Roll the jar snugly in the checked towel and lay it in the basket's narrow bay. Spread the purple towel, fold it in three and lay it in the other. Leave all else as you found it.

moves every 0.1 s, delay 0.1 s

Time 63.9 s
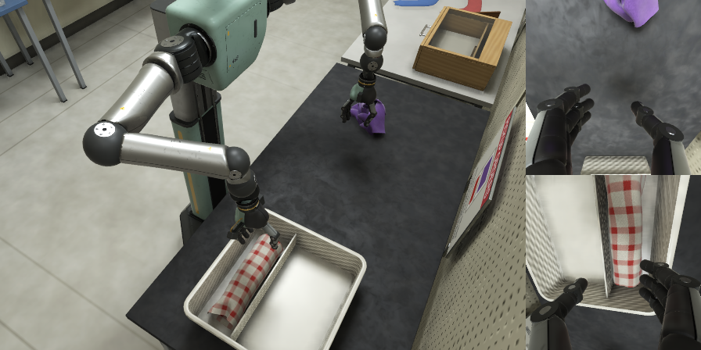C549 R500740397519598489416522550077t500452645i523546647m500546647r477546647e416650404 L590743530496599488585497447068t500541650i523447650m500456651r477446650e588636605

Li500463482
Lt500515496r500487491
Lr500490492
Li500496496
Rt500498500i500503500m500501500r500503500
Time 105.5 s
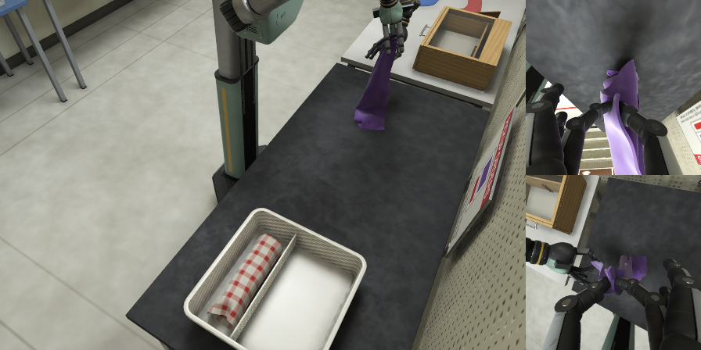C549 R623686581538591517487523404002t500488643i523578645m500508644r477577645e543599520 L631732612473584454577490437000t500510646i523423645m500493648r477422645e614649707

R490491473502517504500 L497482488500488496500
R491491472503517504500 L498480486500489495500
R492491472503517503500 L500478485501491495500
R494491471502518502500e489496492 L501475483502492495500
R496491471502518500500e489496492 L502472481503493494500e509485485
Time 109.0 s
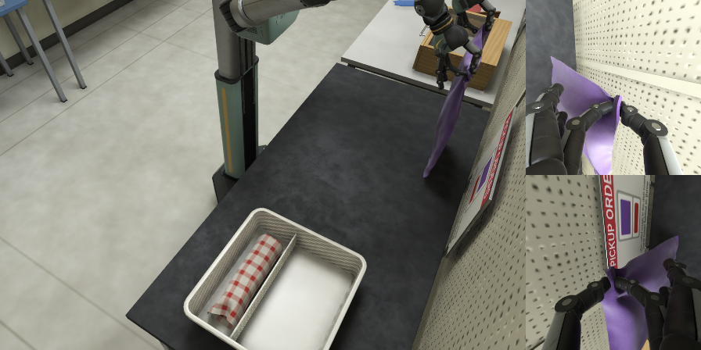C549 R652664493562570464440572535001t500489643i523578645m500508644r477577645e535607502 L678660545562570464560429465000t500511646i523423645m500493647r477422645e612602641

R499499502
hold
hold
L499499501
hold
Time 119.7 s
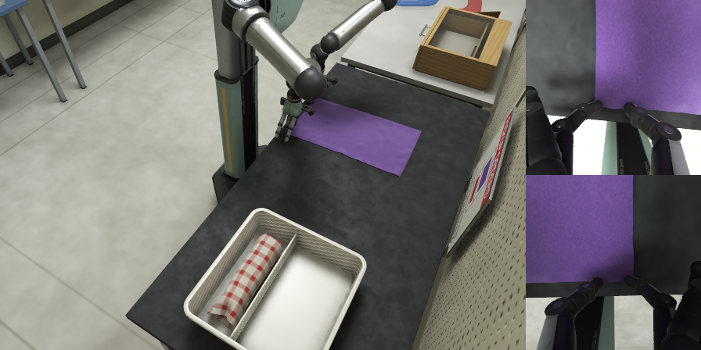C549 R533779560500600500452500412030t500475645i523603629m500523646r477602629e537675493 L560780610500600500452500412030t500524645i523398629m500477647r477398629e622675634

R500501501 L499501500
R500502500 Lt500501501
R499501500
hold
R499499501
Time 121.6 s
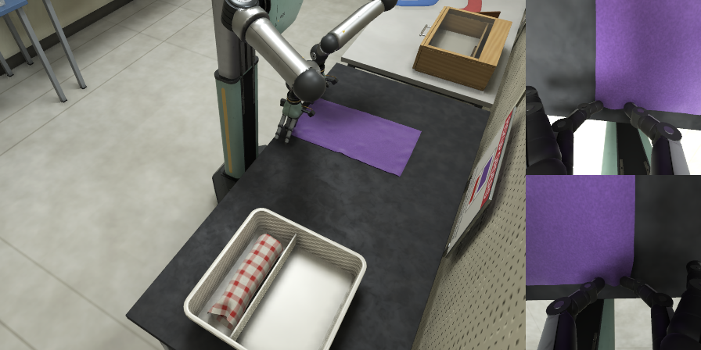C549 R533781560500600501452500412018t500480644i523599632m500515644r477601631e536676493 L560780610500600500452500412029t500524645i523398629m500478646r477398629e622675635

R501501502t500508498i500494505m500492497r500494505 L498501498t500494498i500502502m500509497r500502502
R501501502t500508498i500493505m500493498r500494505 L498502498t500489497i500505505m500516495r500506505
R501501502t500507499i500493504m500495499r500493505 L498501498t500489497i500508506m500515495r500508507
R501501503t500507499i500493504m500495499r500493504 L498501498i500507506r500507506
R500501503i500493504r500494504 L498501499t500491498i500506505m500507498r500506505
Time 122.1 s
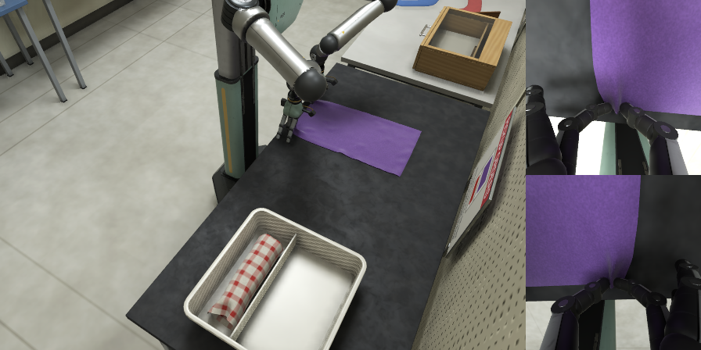C549 R534782561500600501452500412003t500486642i523589639m500507642r477591638e537677494 L559780609500600500452500412007t500517643i523404635m500492642r477403634e621676633

R500501503t500506498i500493504m500493498r500493504 L498501499t500493498i500507505m500505499r500506504
R501501503t500506498i500493504r500493504 L498501499t500493498m500505499r500505503
R501501504t500506498i500493503m500492497r500496502 L498501499i500504502m500506499r500503502
R501501504r500497502 L498501498r500505503
R501501504t500506498m500491497r500497501 L497501498t500494499m500507498r500506503
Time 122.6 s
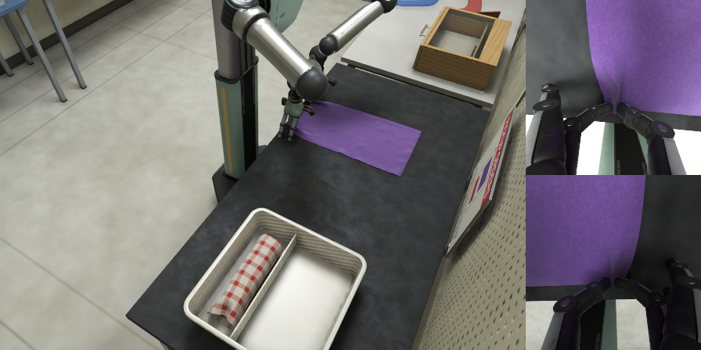C549 R534782562500600500452500412002t500488643i523579644m500508643r477583643e538677495 L558781608500600500452500412002t500513642i523415643m500493643r477410639e621676632

L497501498r500504503
R500502502r500499500 Lt500494498m500508497r500504502
Rr500498501 Lt500494498
Rt500506498 Lm500509497r500500499
Lr500501500
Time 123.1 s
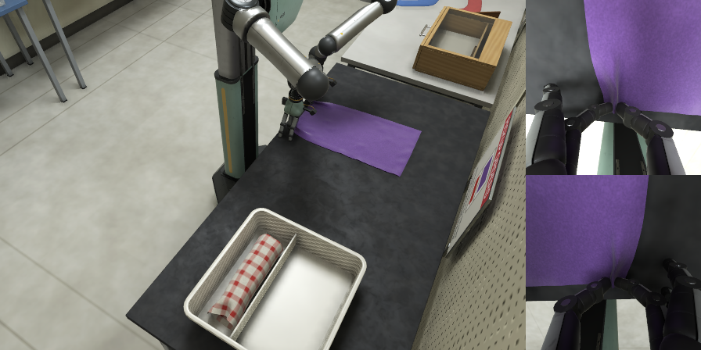C549 R535782563500600500452500412002t500488643i523577645m500508643r477579645e539677496 L558781607500600500452500412002t500512643i523416643m500493643r477418643e620676631

Lt500494498r500503501
Lr500505502
R500500501 L500500499r500505502
R503494498 L503495499t500493498
R507486494t500507498 L507487498
R514474489499500500500m500491496 L513475496i500495497m500510496
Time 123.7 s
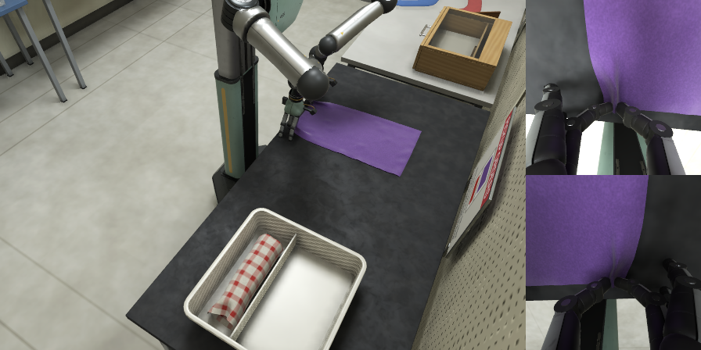C549 R535781563500600500452500412002t500488643i523577645m500507644r477578645e539676496 L558780607500600500452500412002t500512643i523416643m500493644r477422645e621676631

R519465485m500490496 L519466494t500492497
R524464482t500508497 L525465491501500501500
R529466481501500502500 L529467487502500502500
R535469479502500504500m500489496 L534470483502500504500
R538474479502500505500 L538474480503500505500
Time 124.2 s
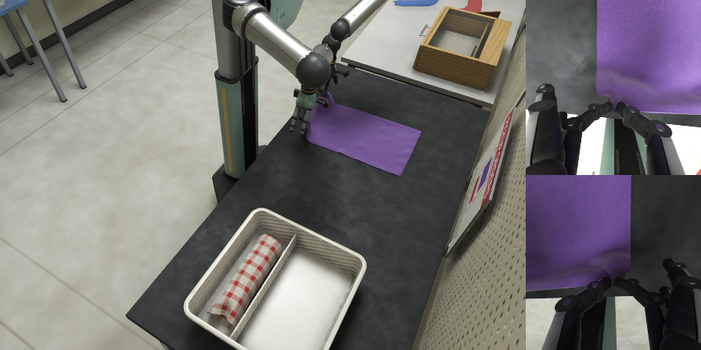C549 R547764554499600501452500412001t500489644i523577645m500508644r477578645e537660489 L570763603499600501452500412002t500512644i523412640m500493644r477422645e626659638

R539481479502500505500e499478497 L540481478503500505500
R541489479503500505500 L540489478503500505500
R540500479503500505500t500509496m500489495 L540500479503500505500
R539510479503500505500 L539509479502500505500t500492497e499501493
R536516481503500505500 L536516480502500505500e498505485
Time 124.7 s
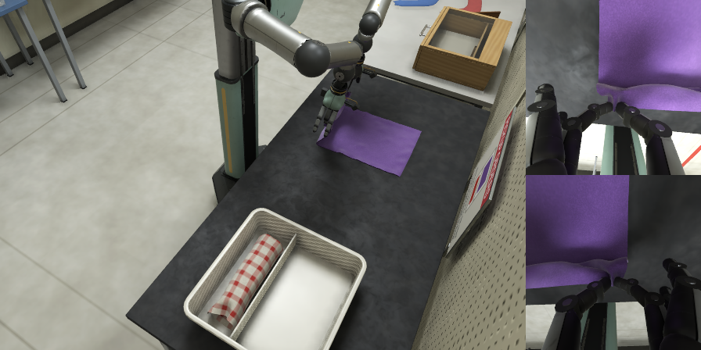C549 R569756542489599505452500412001t500488644i523577645m500507644r477578645e536650488 L592756591489599507452501412002t500512644i523411640m500493644r477422645e628650644

R532519483502500504500 L533520482502499504500
R527521485502500503500 L528521485502499503500
R525522487502500503500 L525521487501500502500m500511496
R522522488501500502500 L522521488501500502500
R519520489500500501500t500509497i500501500 L520520490501500502500
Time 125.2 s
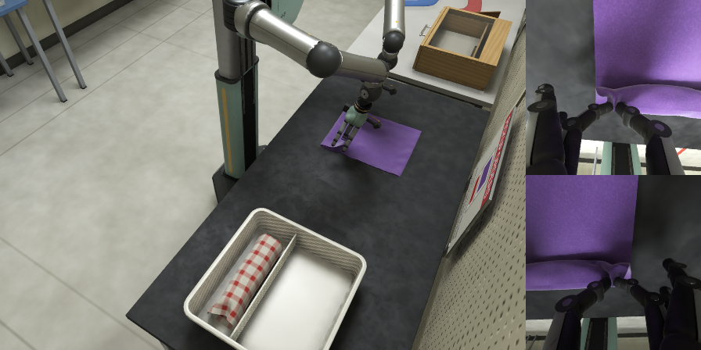C549 R587767533480597510452500412001t500488644i523577645m500507644r477578645e545656497 L610767581481598511452500412001t500512644i523411640m500493644r477422645e626655635

R514514492500500501500t500504498i500507497m500495498r500506497 L514515492t500497498i500496497m500505497r500493497
R509509496t500494500i500514493m500507501r500517490 L509508495t500506500i500492494m500493501r500483491
R504504498t500488501i500517490m500515502r500518489 L504503499t500512501m500485502r500481489
Rt500487501i500513491m500516502 Lt500513501i500487489m500484502r500485490
R499499500i500513490r500512491 L499500500500500500500t500509501i500489491m500489501r500490492
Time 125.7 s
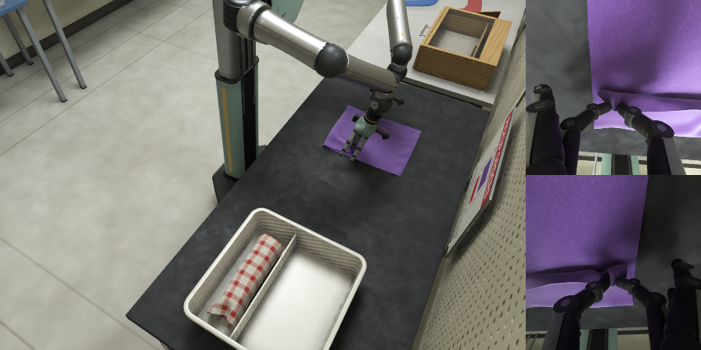C549 R594774528478597511453499412010t500484644i523589639m500512645r477591638e550661504 L617774578478597512452500412011t500516644i523408638m500488645r477409638e623660629

R500499500t500495500m500505500 L500499499r500493494
R502496499m500501500 L502496499
R504491498 L504490498i500498498
R510480495 L509480495
R516471492500500499500 L515471492499500498500
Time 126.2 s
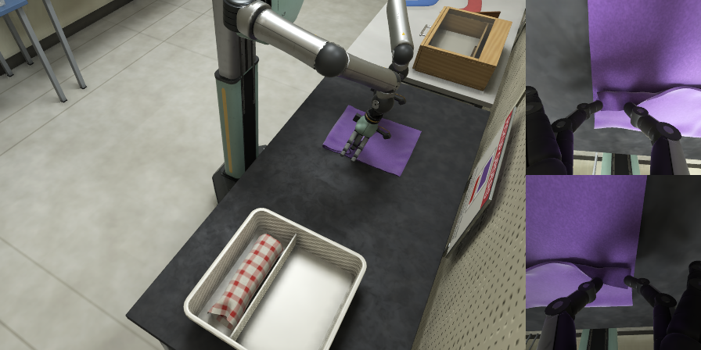C549 R595772528478597511453499412030t500475645i523602630m500523646r477602630e551660504 L618772577478597512452500412030t500525645i523397629m500477646r477398630e623659628

R522475487498500495500 L523475488497500495500
R528486483496500492500 L530486485496500492500
R534497480494500489500 L536497482494500489500
R538504478492500486500 L540504481492500486500
R539508477491500484500 L541507480492500485500
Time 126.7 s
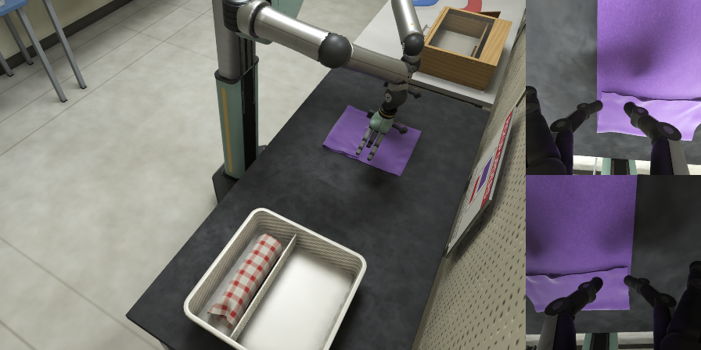C549 R610763520489599505453500412030t500475645i523602630m500523646r477602629e553655506 L633763569490599506452500412030t500525645i523398629m500477646r477398629e623653626

R538508477491500484500 L540507480492500484500
R538508477492500484500 L540507480491500484500
R537507478492500485500 L538507481492500485500
R528506483493500488500 L530505485494500488500
R519504489495500492500 L520503490495500491500
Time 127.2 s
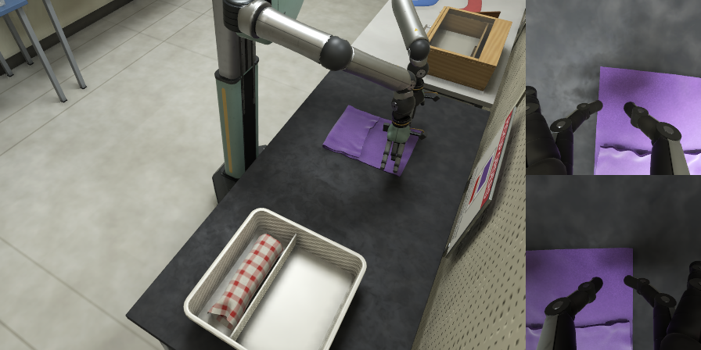C549 R632767506517598490453500412030t500475645i523602630m500523646r477602629e554659509 L656768558517598491452500412030t500525645i523398629m500477646r477398629e621656623

R508502495498500495500 L509501496
L502499500
hold
R499499501
hold
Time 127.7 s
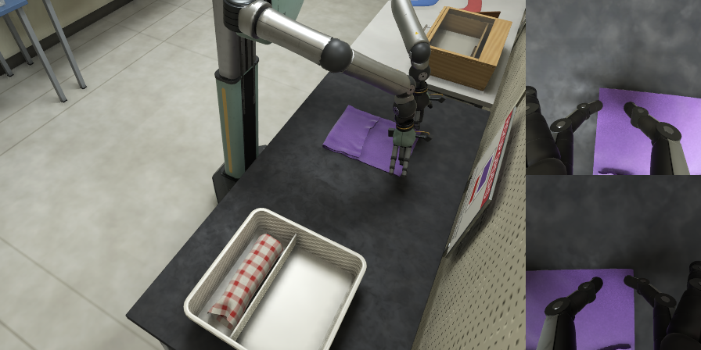C549 R637769503525596486453500412030t500475645i523602630m500523646r477602629e555660509 L662769555524596487452500412030t500525645i523398629m500477646r477398629e621658623

hold
hold
hold
R498498501 L498499501
R497498501
L498498501
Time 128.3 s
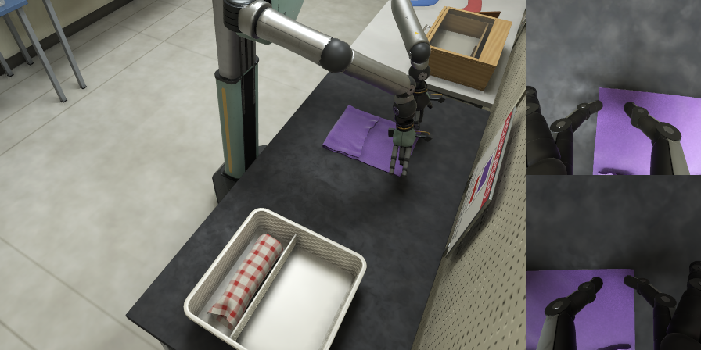C549 R637768503525596486453500412030t500475645i523602630m500523646r477602629e555661509 L662769555524596487452500412030t500525645i523398629m500477646r477398629e621658623

hold
hold
hold
R498504499500501500500 L500504500
R497510498 L501510499500501499500
R497519498500501500500 L501517498500502499500
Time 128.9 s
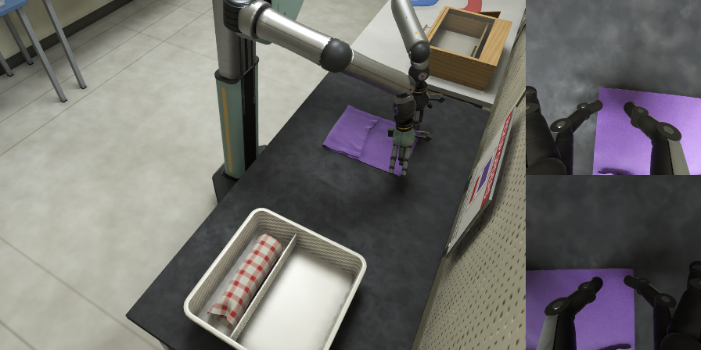C549 R637769503525596486452500412030t500475645i523602630m500523646r477602629e554661509 L662769555524596487453500412030t500525645i523398629m500477646r477398629e621659623

R497524497500502500500 L502521498500502500500
R496521498 L502519498
R496513498500501500500 L502512499499501500500
R497506499 L499505500
hold
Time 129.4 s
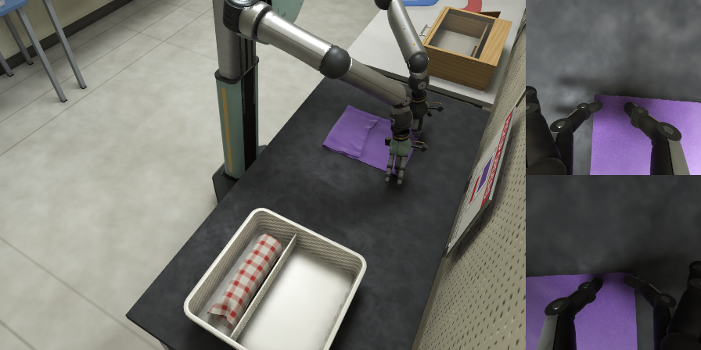C549 R636780501524596486450500413030t500475645i523602630m500523646r477602629e555669512 L663779553524596486450500413030t500525645i523398629m500477646r477398629e618666619

L499498501500500499500
hold
hold
R499500501 L499500501
R499501501 L499501501
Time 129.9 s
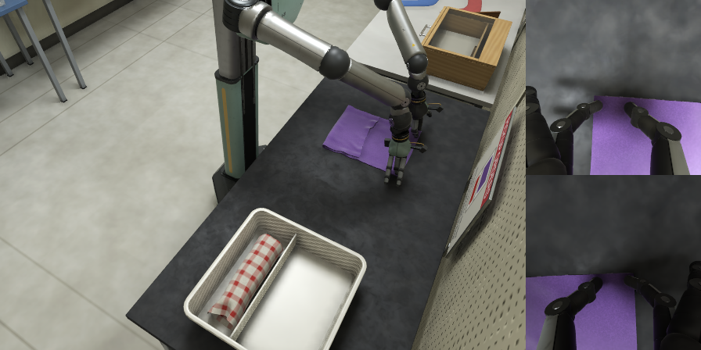C549 R636780501524596486450500413030t500475645i523602630m500523646r477602629e555669513 L664780553524596486450500413030t500525645i523398629m500477646r477398629e618666619

R499501500 L499501501
R499501500 L499501501
R499502500 L499501501
L500501500
Rt500500501
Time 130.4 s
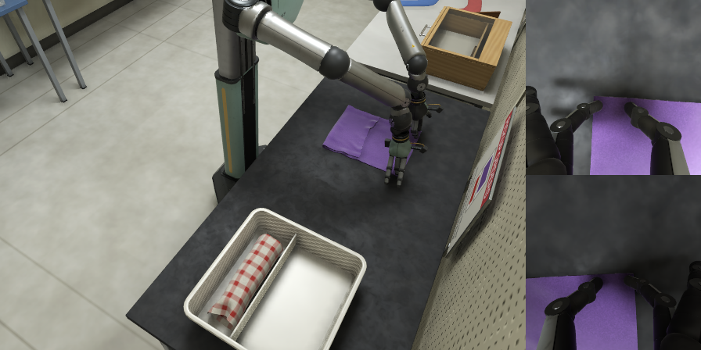C549 R636781501524596486450500413030t500476644i523602630m500523646r477602629e555670514 L664781553524596486450500413030t500525645i523398629m500477646r477398629e617667618

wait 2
Rt500499501
L499500501
L499501501
Rm500500501 L499502500
hold
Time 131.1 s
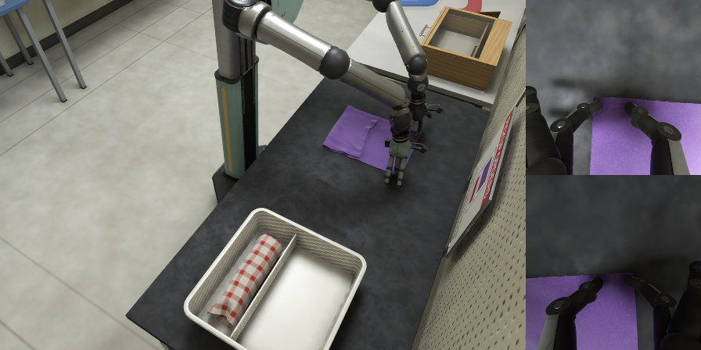C549 R637781501524596486450500413029t500476645i523602630m500523646r477602629e555670514 L664781553525596486450500413030t500525645i523398629m500477646r477398629e617668618

L499501501
Rt500498500 L500501501
Rm500501500
hold
Lm500500501
hold
R498502501t500499500m500500501 L499501500t500498500m500503500
R499502502t500504499i500499501m500494498r500499500 L498501499t500496499i500501501m500506498r500501501
R500502503t500508498i500495504m500487496r500496503 L498501499t500492498i500505504m500512496r500505504
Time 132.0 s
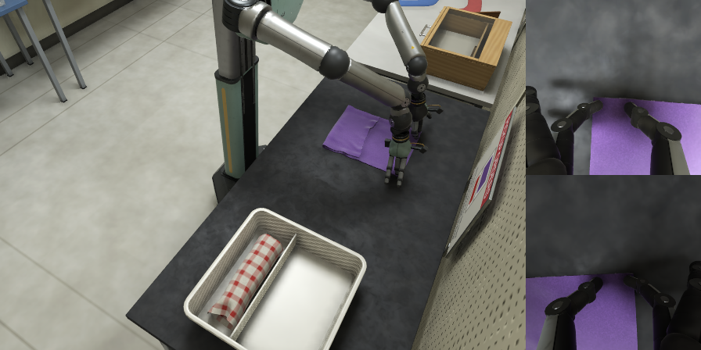C549 R636781501524596486450500413029t500475645i523602630m500522647r477602629e556670514 L664782553524596486450500413029t500524645i523398629m500477647r477398629e616669617

R500502504t500511497i500494505m500483494r500494505 L498501499t500489497i500506505m500516495r500506505
R499502503i500494505r500494505 L498500499t500490497i500506505r500506505
R499502502t500508498i500494505m500492498r500494505 L498500499t500491498i500506505m500509498r500506505
R499501502t500507498i500493505m500495499r500494505 L498500499t500492498i500506505m500506498r500506505
R499501503t500507499i500493505r500493505 L497500499t500493499i500507505m500505499r500507505
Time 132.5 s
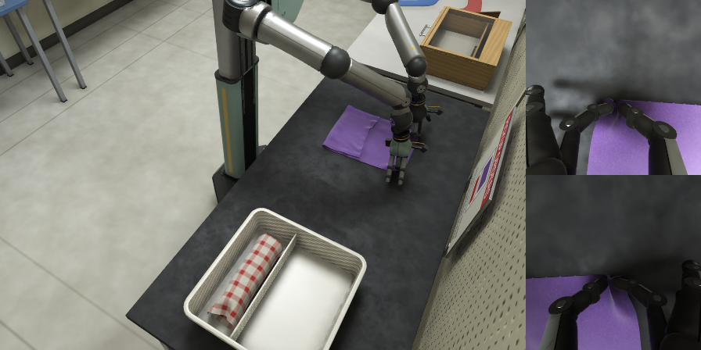C549 R638781503524596486450500413005t500484642i523595635m500506641r477596635e556671515 L663782552524596486450500413003t500514642i523404635m500494642r477404635e616669616

R499502503i500493504m500495499r500493504 L497500499i500507504m500505499r500506504
R499502503t500506499i500493504r500496503 L497500498t500494499i500504503
R499502503i500493504m500494498r500495503 L497501498i500505503m500507498r500504502
R499502503t500506499i500493504m500493498r500495503 L498501498t500494498i500505503r500504502
R499503503i500494503m500492498r500498501 L498501498t500494498i500502501m500508497r500504502
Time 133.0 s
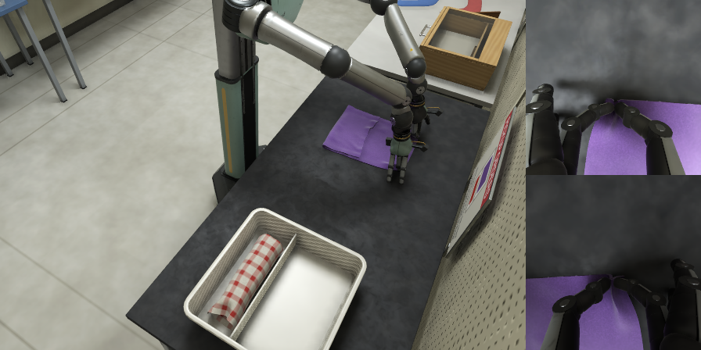C549 R638781504524596486450500413002t500488642i523585642m500507643r477588640e557671517 L663782550525596486450500413000t500510643i523412640m500493643r477412641e615670615

Rr500498501 Li500502501r500504502
Rt500506498i500497501m500491497r500498501 Li500502501r500505502
R498503502i500498501 Lt500494498m500509497
Rr500498501 Lr500504502
Rr500498501 Li500502501r500504502
Lr500504502
R497501502r500498501 L498500501t500493497m500509496
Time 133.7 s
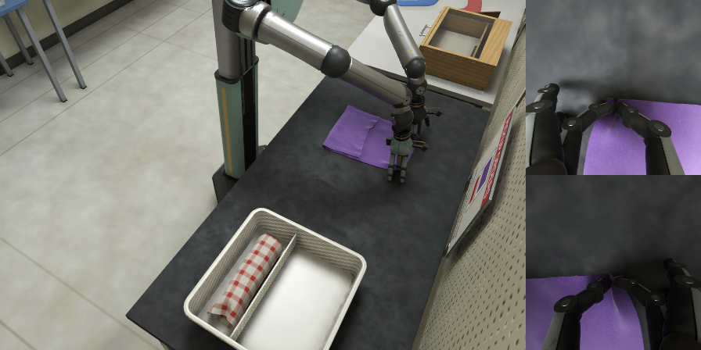C549 R639781504524596486450500413001t500488643i523578645m500507643r477584643e557671517 L662782550525596486450500413000t500510643i523418643m500494644r477419644e614670614

R496498503r500498501 L496496502
R495492503r500498501 L494490504i500501500
R493485504m500491497r500498501 L493482506500500501500t500494498m500507497
R492482503t500507497 L492480507t500496499i500501500m500505499
R493486503501500501500m500490496 L493484505i500503501m500505498
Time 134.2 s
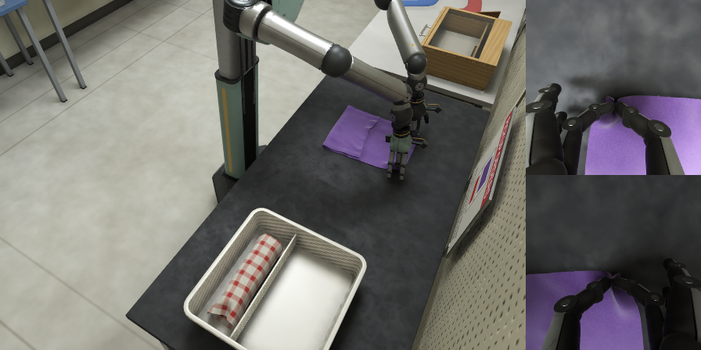C549 R637777505524596486450500413001t500488643i523578645m500507644r477581644e556668513 L660777551524596486450500413000t500510643i523419644m500494644r477422645e617665618

R496491502t500508497r500499500 L496491503t500495498m500506497
Lt500494498m500507497
Rr500499500 L499499501
Rr500498501 Lm500508497
Lt500494498
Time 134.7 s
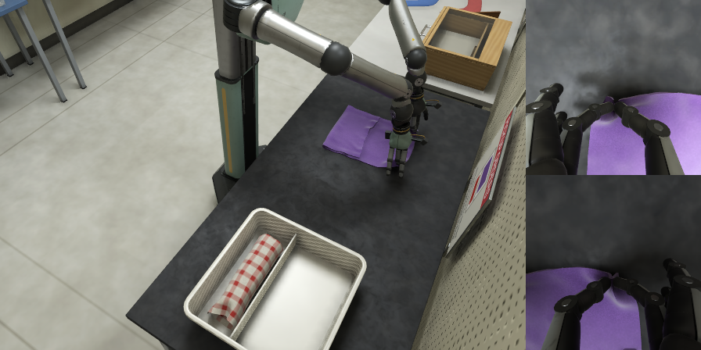C549 R636774506523596487450500413001t500488644i523578645m500506644r477580644e555664511 L659774552524596486450500414000t500510644i523422645m500493644r477422645e619662620

R496496501 L497496502t500493497m500509496
R492489503499500499500 L493490505m500510496
R486481506 L487482510
R476472511 L478473515t500492497
R468468516500500499500 L470469520m500511495
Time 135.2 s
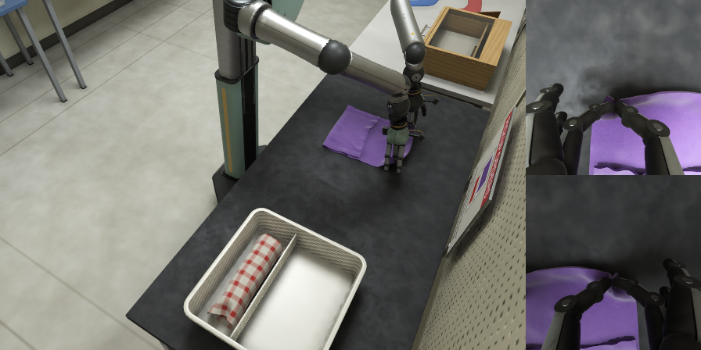C549 R632769507524596486450500413001t500488644i523578645m500506644r477578645e553660506 L655768555524596486450500413000t500510644i523422645m500494645r477422645e621658624

R462470520499500499500 L463471523500500499500t500491496
R458475523499500499500 L459475524499500499500m500512495
R458481524499500499500 L458482524
R459488524499500499500 L459490524500500499500
R460499523499500499500 L460500523500500498500
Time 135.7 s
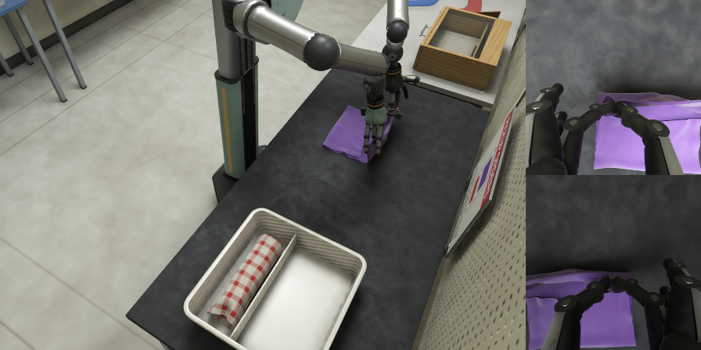C549 R610755519527595484450500414001t500488644i523578645m500507644r477578645e542648493 L635755567526595484450499414000t500510644i523422645m500494645r477422645e626646639

R461508522499500498500 L460509523499500498500t500491496
R462516521498500498500 L462516522498500497500
R465520520498500498500 L465520520499500497500e499515495
R470521519499500498500 L469521518499500498500e499515493
R473522516499500498500 L473522516499500498500e497519493
